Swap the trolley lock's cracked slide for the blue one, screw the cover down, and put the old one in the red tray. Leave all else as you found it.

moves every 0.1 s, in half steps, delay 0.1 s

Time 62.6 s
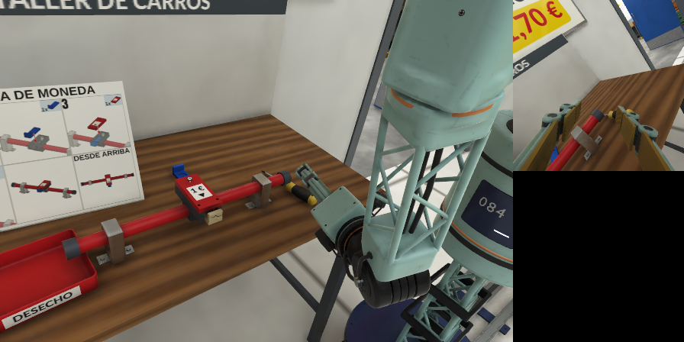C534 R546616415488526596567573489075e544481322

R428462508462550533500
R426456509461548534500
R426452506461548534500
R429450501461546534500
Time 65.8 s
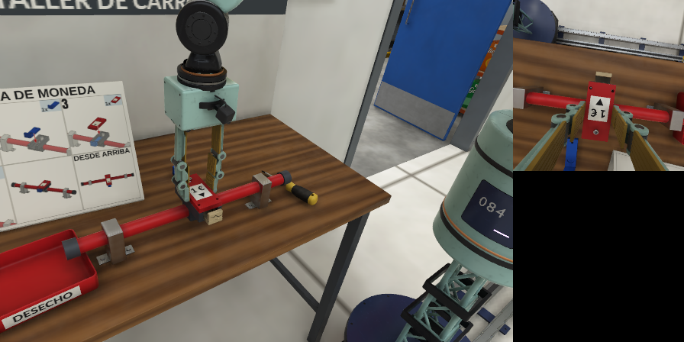C534 R481617404500600500419500441055e540430407

R501474501
R504466516
R507472534
R513480567
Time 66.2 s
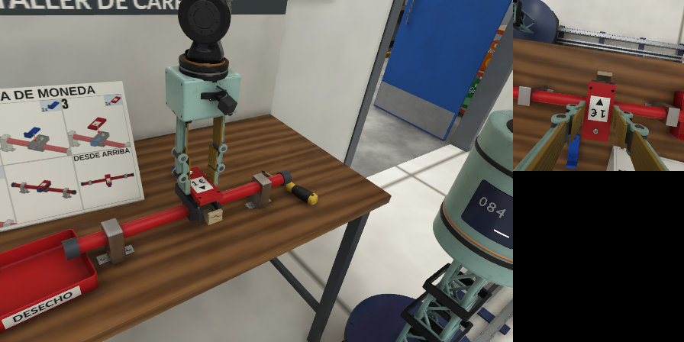C534 R481612406499600500419499441055e542427408

R521486595
R526494615
R527498625
R529500627
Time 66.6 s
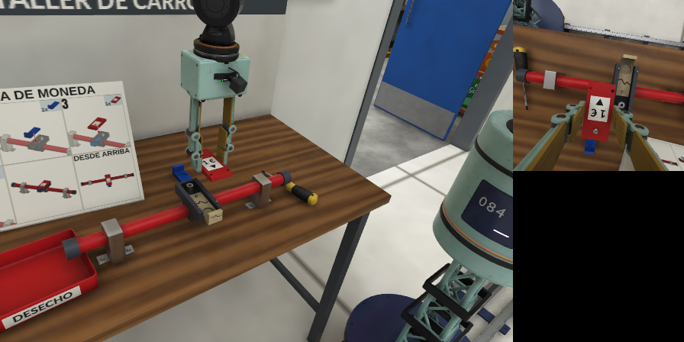C534 R485610426499600498419499441055e545423421

R527506625
R525518622
R525536620
R522560608
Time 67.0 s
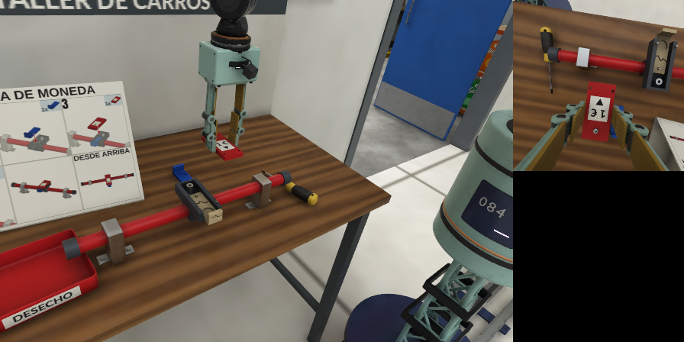C534 R491612452500600498419499441055e547423439

R518584590
R514598564
R509602538
R504584516
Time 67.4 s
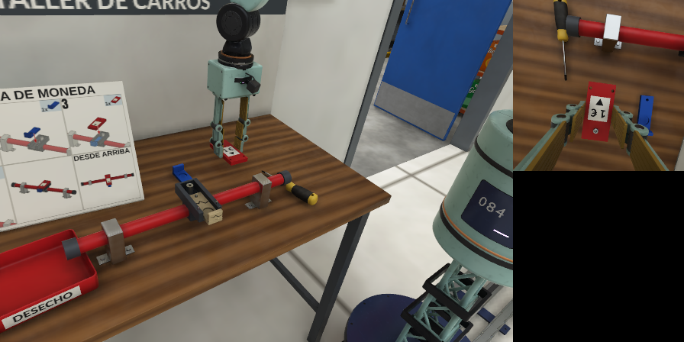C534 R495629469501600498419499441055e542435454

R501562504
R500538500
R499526499
R499516499
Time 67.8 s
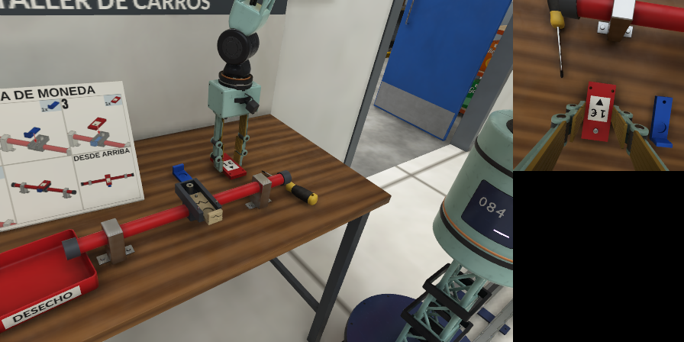C534 R495641470500600499419500441055e536446457

hold
hold
R499502499500500500520
hold
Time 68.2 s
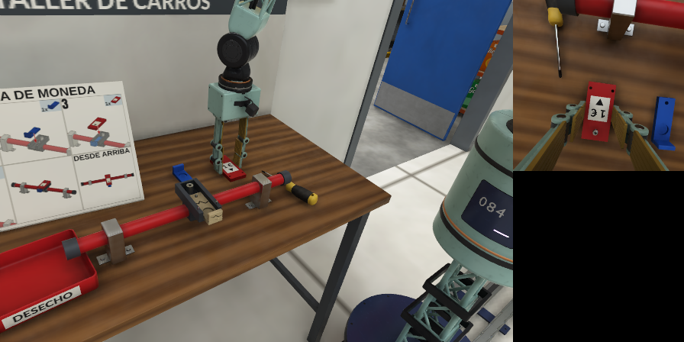C534 R495642470500600500419500441055e535447457

R500500500
hold
hold
hold
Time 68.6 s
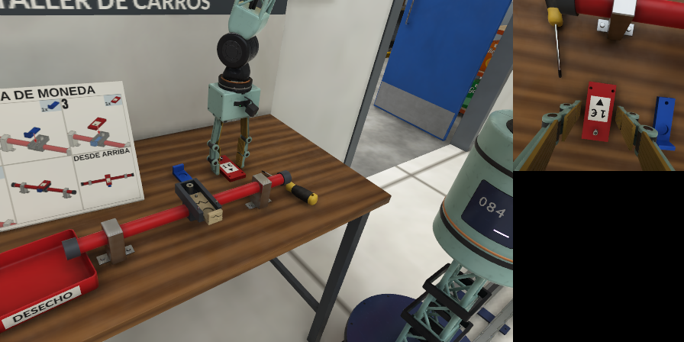C534 R495642470500600500419500441075e535447457

R500498500
R500478500
R500450497
R500416489
R499396476
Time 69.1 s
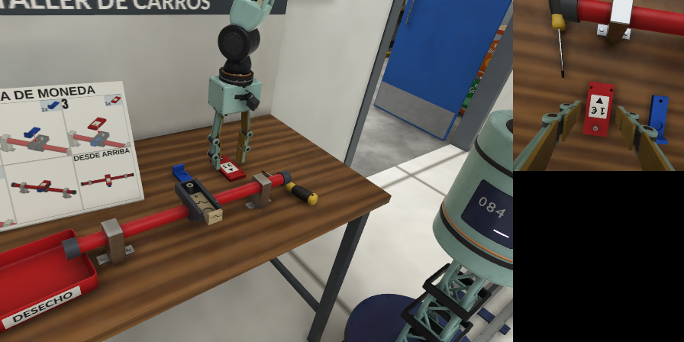C534 R495635470500600500419499441075e537443457

R499394449
R498406422
R497430398
R498452384
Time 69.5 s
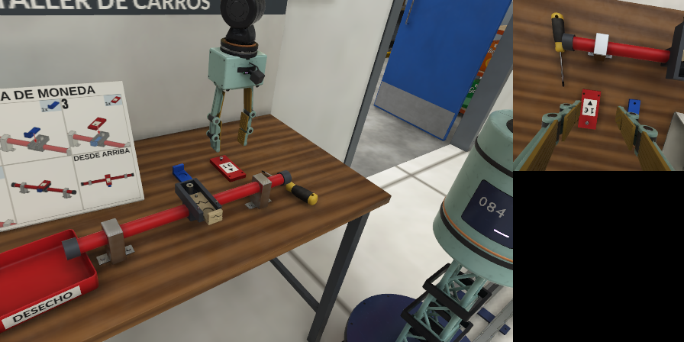C534 R495615458499600500419499441075e546426447

R495472375
R494488371
R497498368
R497500368
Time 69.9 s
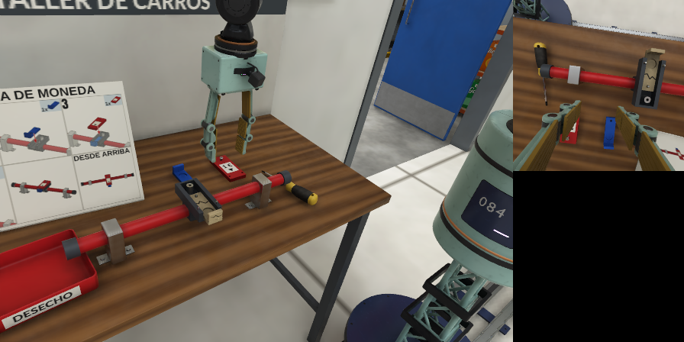C534 R494609432499600501419500441075e548420428

R496500370497500500500
R496500370
R497506371
R497512377
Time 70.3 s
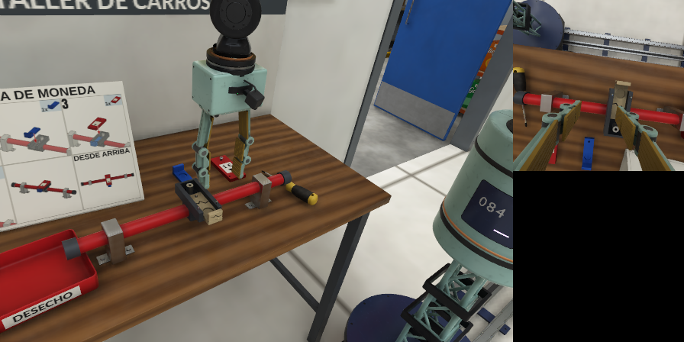C534 R493609406500600502419501442075e547420409

R497528407
R498546439
R499554473
R500550492
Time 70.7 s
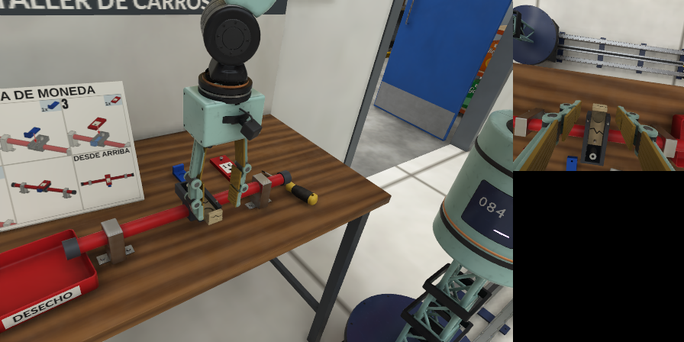C534 R492616388500600502419501441075e545424395

R500532500
hold
hold
hold
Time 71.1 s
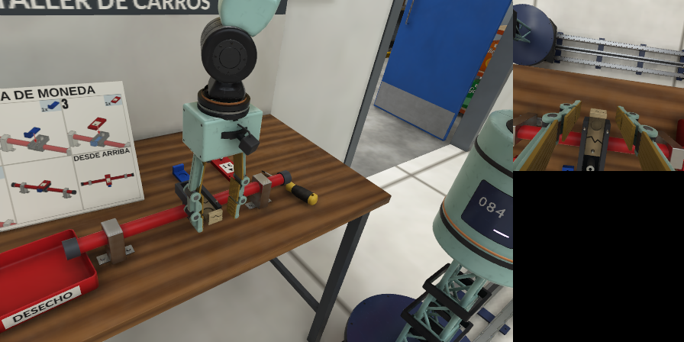C534 R492621388500600500419500441075e541430395

R500500500500502500460
R500500500500500500460
R499500499500500500460
R500500500500500500460
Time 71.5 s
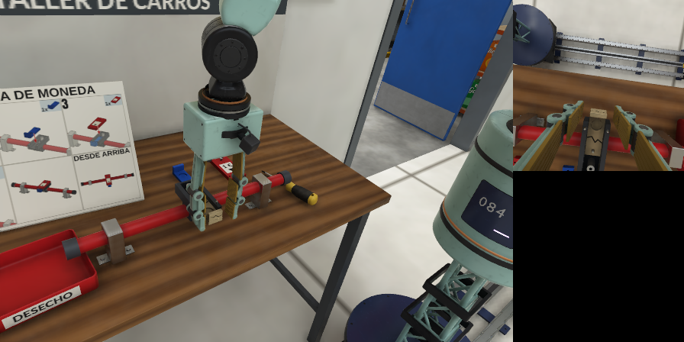C534 R492621388500600500419500441058e541429395

R500500500500500500460
R500500500500500500464
hold
R500486500
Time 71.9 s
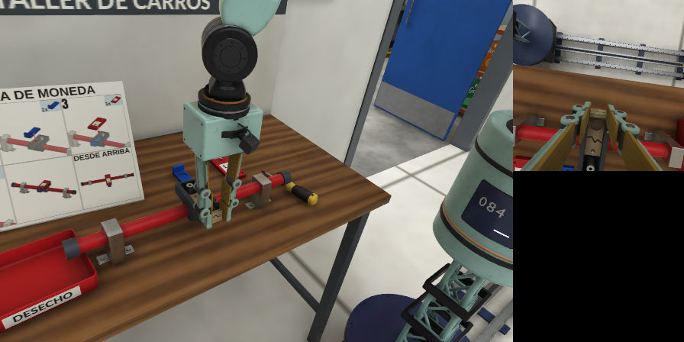C534 R492621388500600500419500442033e541429395

R500468500
R497456497
R492456494
R465462481
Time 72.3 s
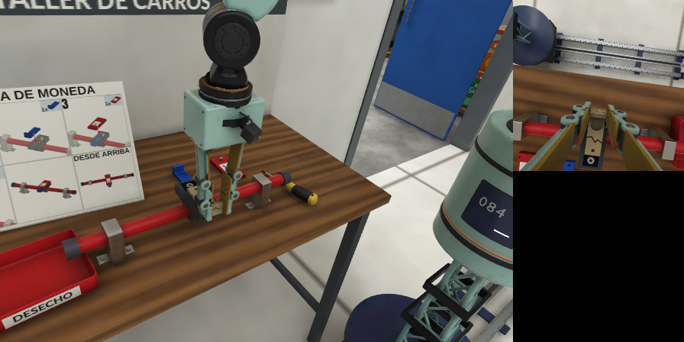C534 R492615388499600500419499442033e544425395

R433470464499498499500
R405482446
R393492439500496500500
R386496434500496503500
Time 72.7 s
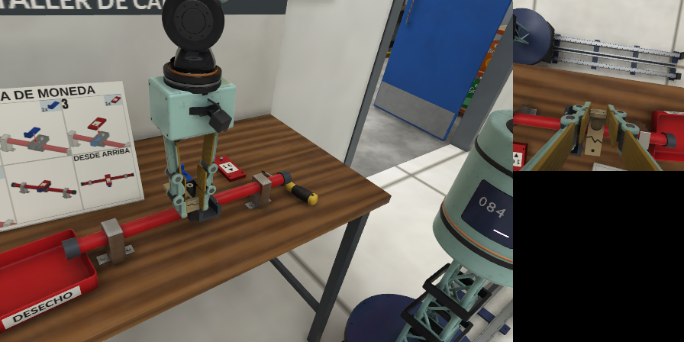C534 R478609380502600500419501441033e544426392

R385500436500496506500
R386500434
R386502434497496506500
R386504434
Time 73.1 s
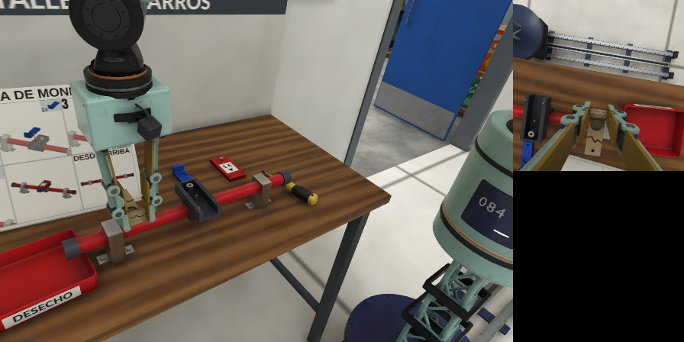C534 R455608367502600501421502439033e536439385

R385512436497496506500
R387522436
R390534436498496507500
R404556445
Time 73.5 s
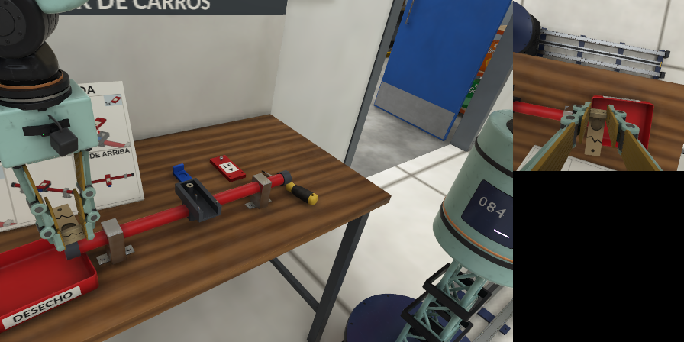C534 R432610354503600501422503437033e527459378

R422576455
R450578473
R475564485
R492536494
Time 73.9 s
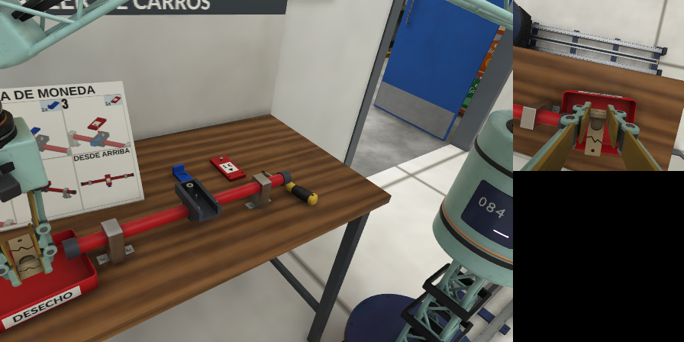C534 R418624346502600501423502437033e519486373

R499514499
hold
R501500501500498500500
hold
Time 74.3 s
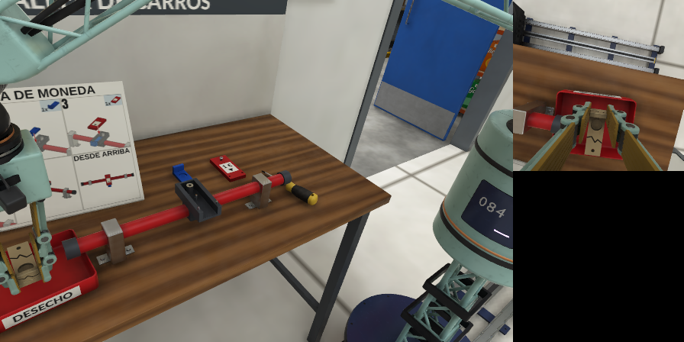C534 R417627345500600500423499436033e518487373

hold
R499518499
R500538500
R500552500
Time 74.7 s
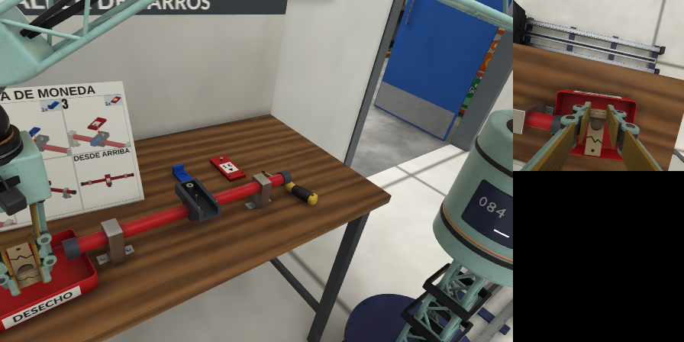C534 R417629345500600500423500436033e518488373

R500548500
R499538499
R500534500
R500520500
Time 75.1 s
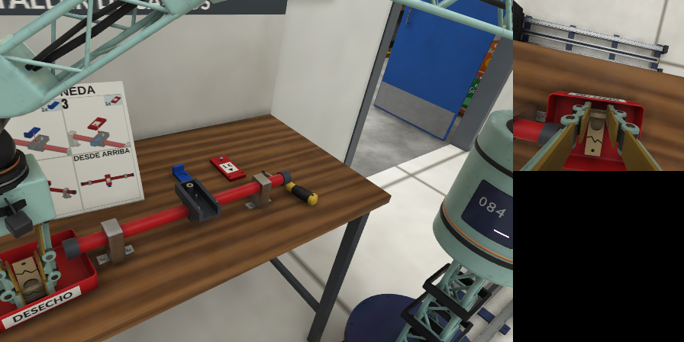C534 R417639345500600500423500436033e517496372

hold
R500500500
hold
R500500500500500500519
hold
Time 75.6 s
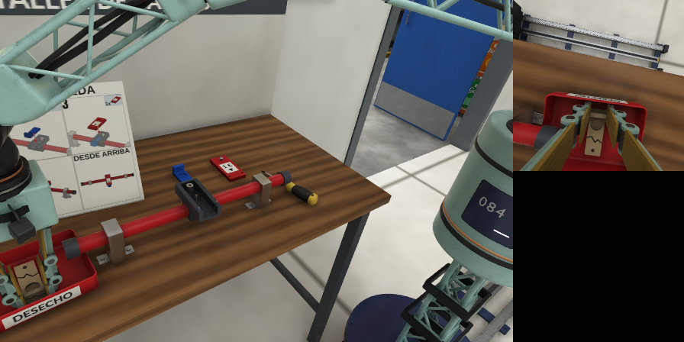C534 R417640345500600500423500436033e516497372

hold
hold
hold
hold
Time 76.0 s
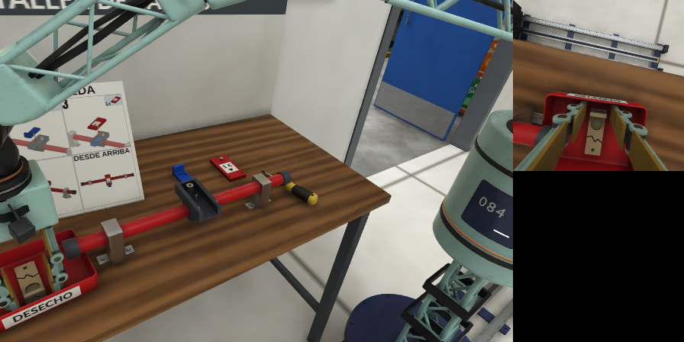C534 R417640345500600500423500436052e516497372

R500496500
R500472500
R500440500
R503402506
R507384516
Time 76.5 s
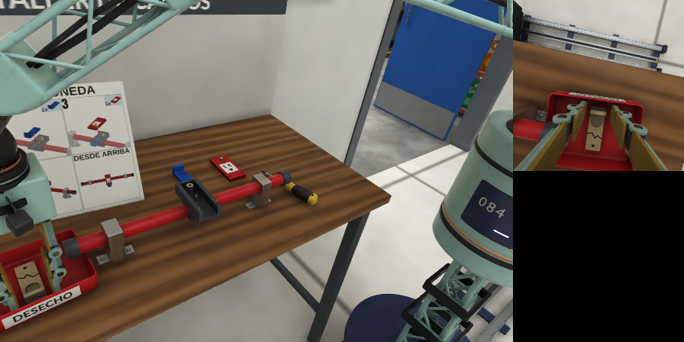C534 R417635345499600500423499436052e517492372

R513380540
R525390564
R535416593500502497500
R540438610
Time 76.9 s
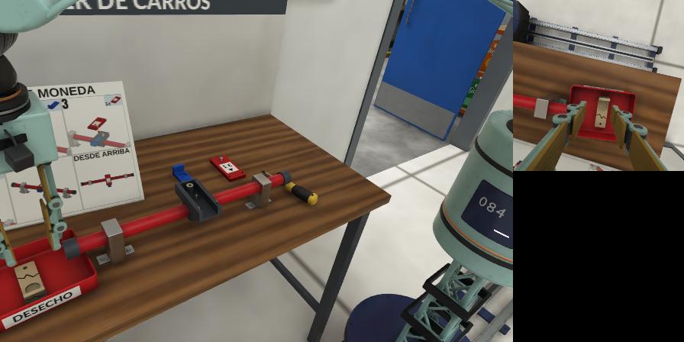C534 R420612353498600500423498436052e522470377

R546466622
R546482627
R547494629
R547498629502502496500
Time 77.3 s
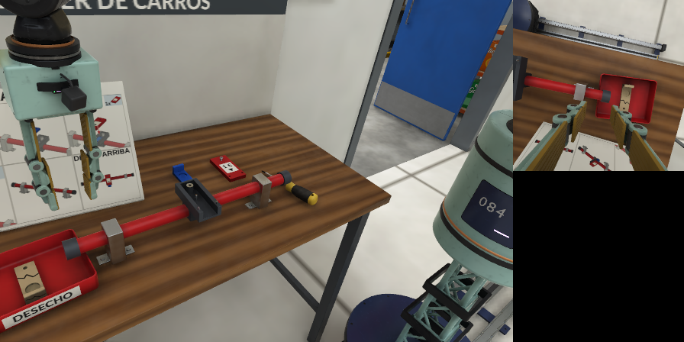C534 R429603376498600499423497436052e528452392

R548502627
R547502629
R548502630
R547500629
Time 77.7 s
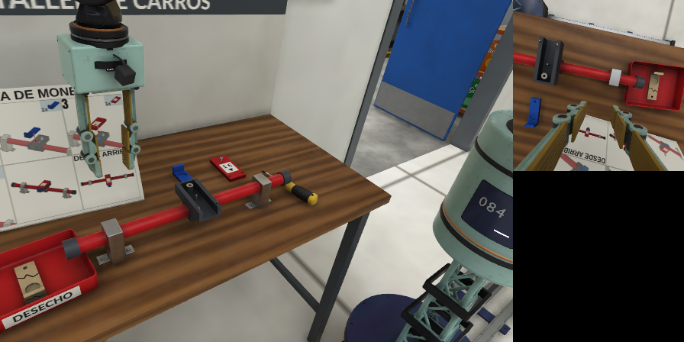C534 R439602402498600498422498437052e531443407

R548502627
R546506627503502497500
R546514625
R544528623503502497500
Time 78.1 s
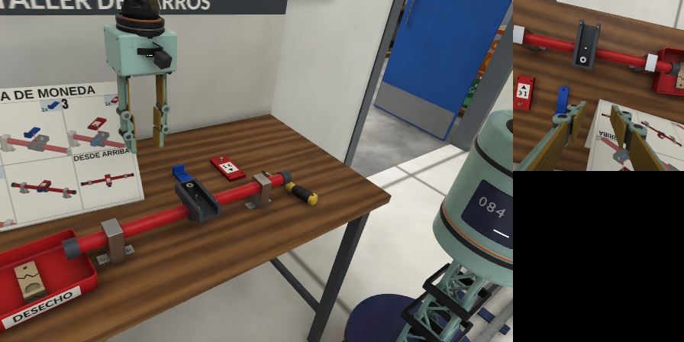C534 R448603429498600499422498437052e535437424

R542552612
R537574600
R529596574
R518604549
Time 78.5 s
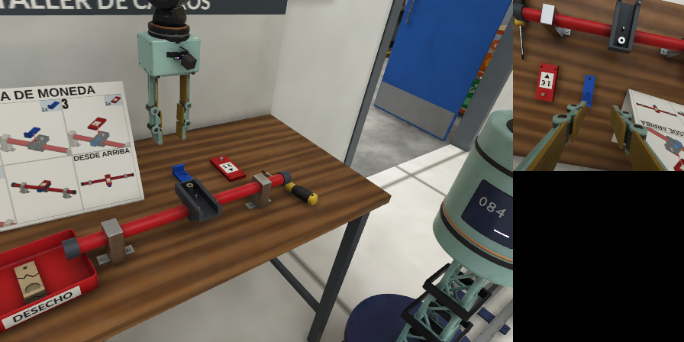C534 R457612452499600498422498438052e535440439

R508592523
R503566509
R499532501
hold
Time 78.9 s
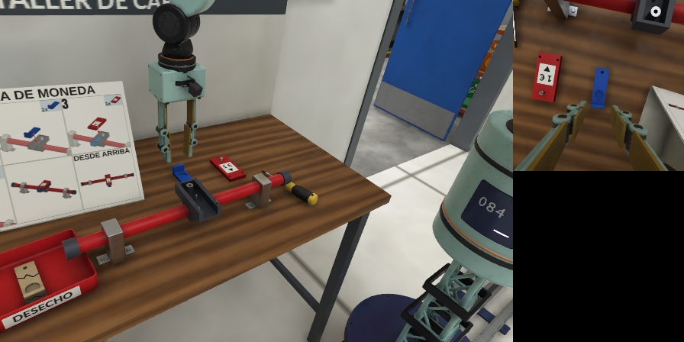C534 R459630459500600499422499438052e529452445

hold
hold
R500522500
R500542503500502500500
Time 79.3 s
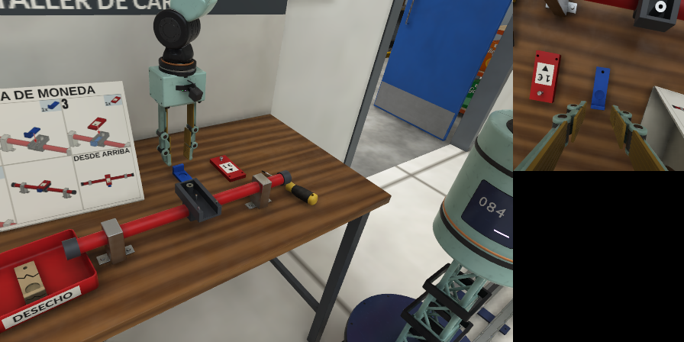C534 R459632459500600500422499438052e529453444

R500554503
R501544501
R501524499
R500510500
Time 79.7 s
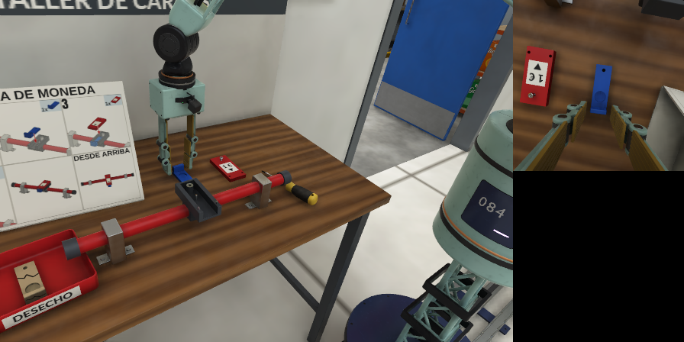C534 R459640459500600499421500438052e526460445

hold
hold
R500500500500500500460
R500500500500500500460
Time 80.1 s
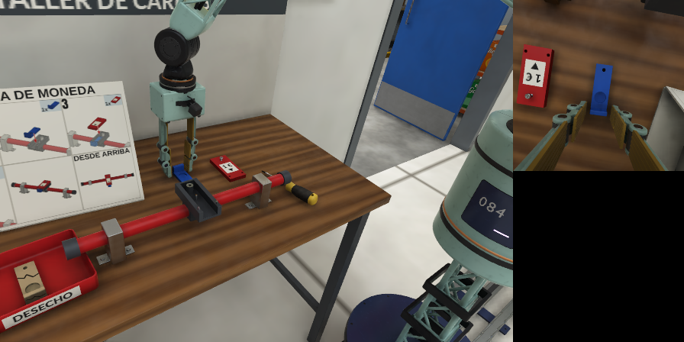C534 R459642459500600500421500438052e526460445

R500500500500500500460
R500500500500500500460
R500500500500500500461
hold
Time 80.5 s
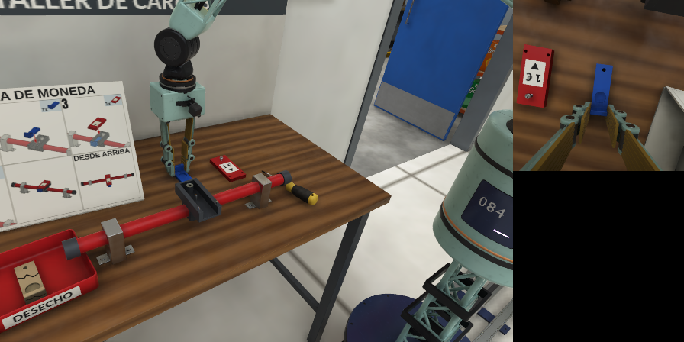C534 R459642459500600500421500438033e525460445

R500484500
R500456500500498500500
R503420494500492500500
R507392487501484499500
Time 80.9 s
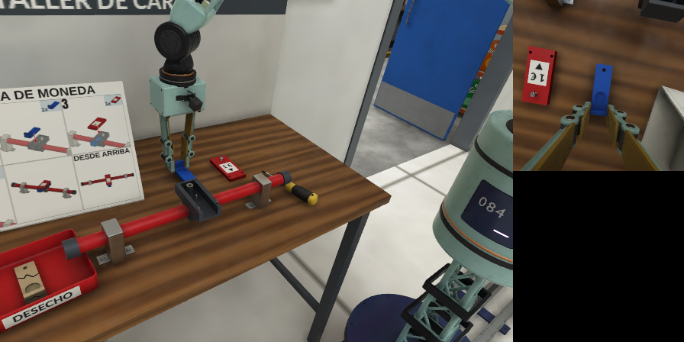C534 R459636459499600500422499438033e527457445

R512384475500470497500
R520392460500452497500
R523420448500438497500
R527450444500432494500
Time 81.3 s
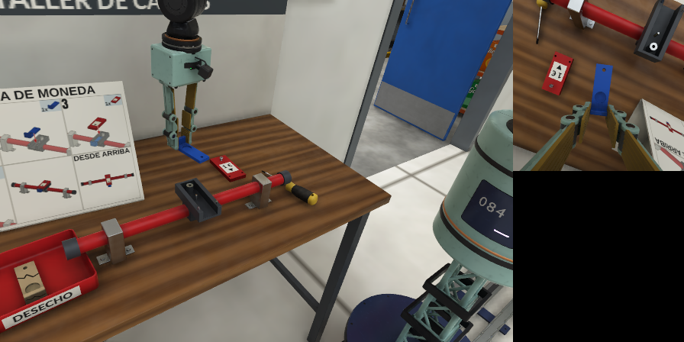C534 R462614453498600500441499419033e536439440

R526474443500430494500
R524490444499430496500
R527496444499430499500
R527500444499430499500
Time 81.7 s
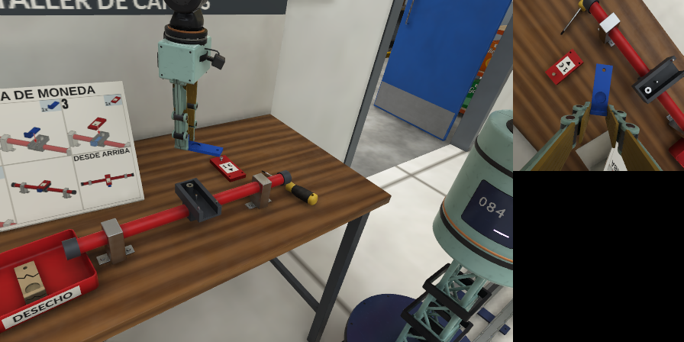C534 R468609441499600501487501401033e540431432

R527500444499432499500
R526500443499432499500
R526500446499432499500
R524500444499432499500
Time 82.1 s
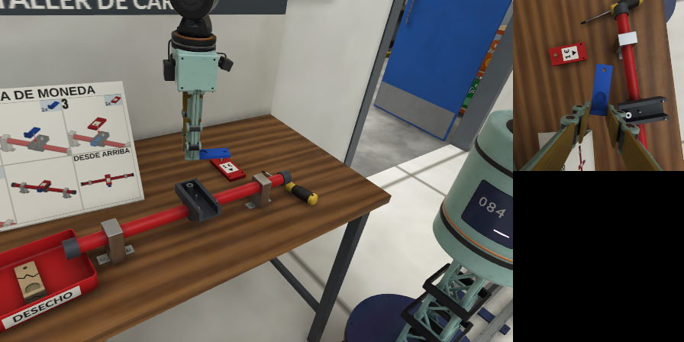C534 R473609430499600500536501407033e541428425

R524500444500432497500
R527498444500432497500
R527498444499430499500
R526500446499432499500
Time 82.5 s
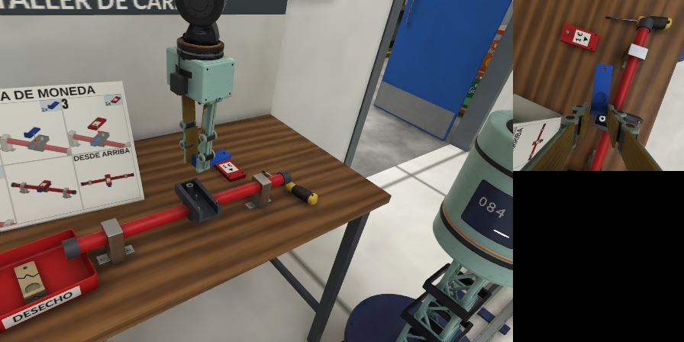C534 R478609418499600501576501435033e543426417

R526502446499432499500
R524500444499432499500
R526500443499432499500
R527500444499432499500
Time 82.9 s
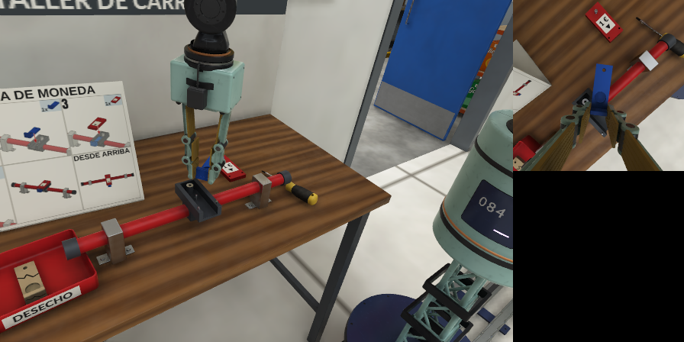C534 R484609407499600501598501480033e545423410

R526502446499432499500
R526502446499432499500
R523508446499432499500
R523514448499436499500
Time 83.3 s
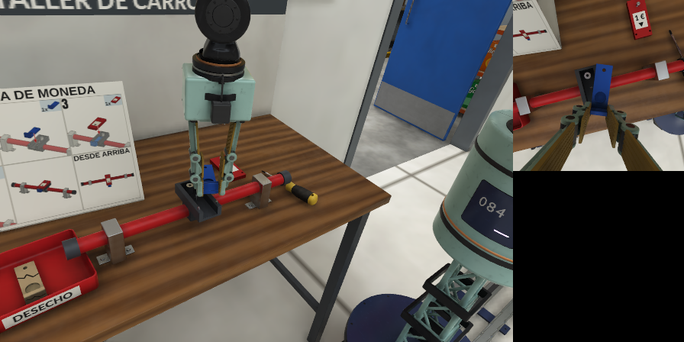C534 R489609396499600500596500529033e546422402

R520524460499450499500
R512532475499470499500
R505530487497486500500
hold
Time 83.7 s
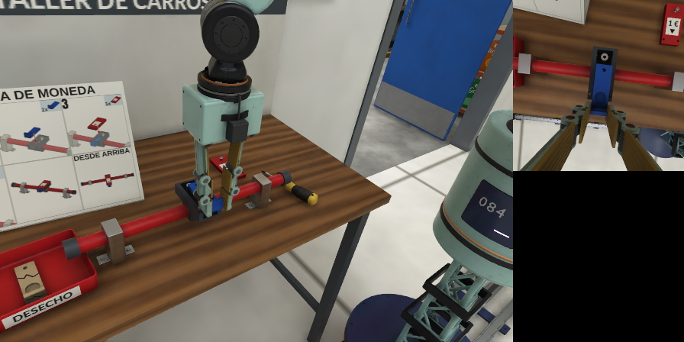C534 R492615388500600501582499558033e545424395

R501502501
hold
R500502500
hold
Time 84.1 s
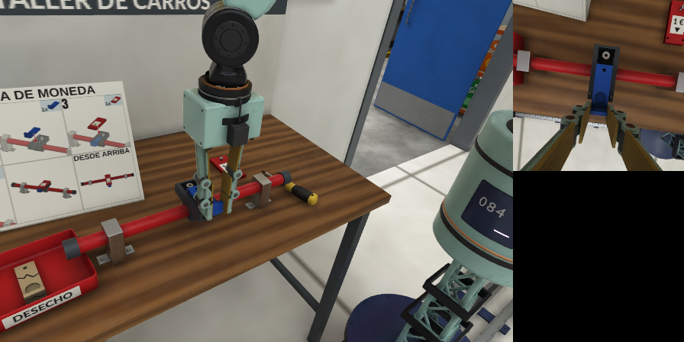C534 R492616388500600499581501558033e544425396

hold
hold
R500500500
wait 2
R501502501
R501504501
R501508501
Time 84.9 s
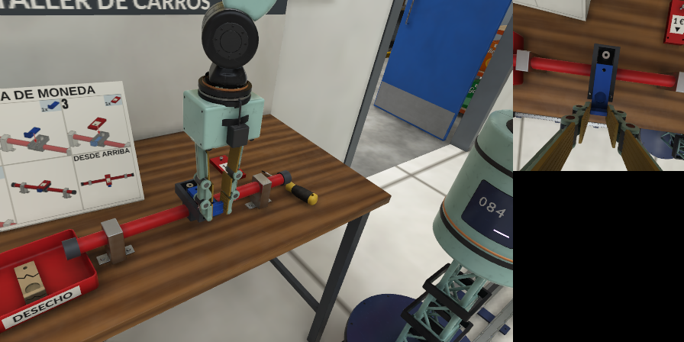C534 R492616388500600499581500558033e544426396

R500512500
R500516500
R500518500
R500516500
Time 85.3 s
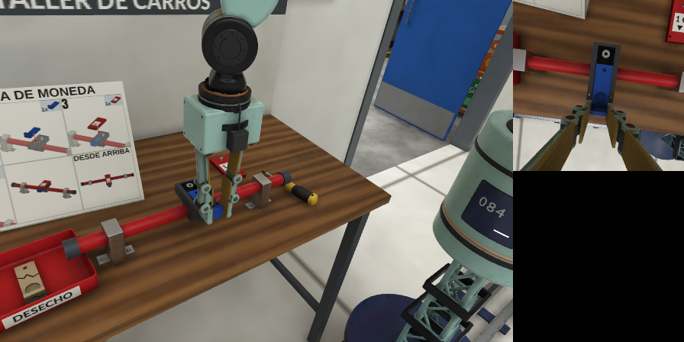C534 R492619388500600499581500558033e543427396

R500516500501500501500
hold
hold
hold
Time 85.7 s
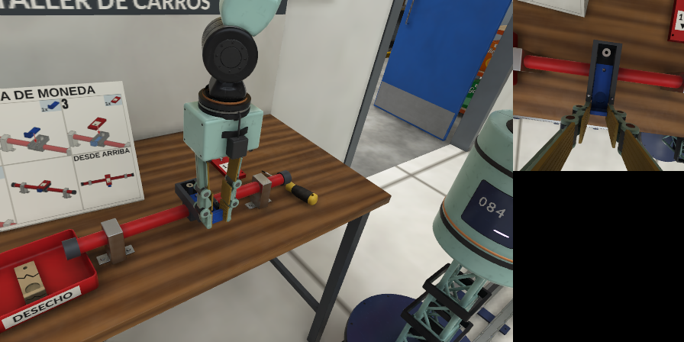C534 R492621388500600500581500558033e541429395

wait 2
R500500500
R500500500500500500540
R500500500500500500540
R500500500500500500540
R500500500500500500540
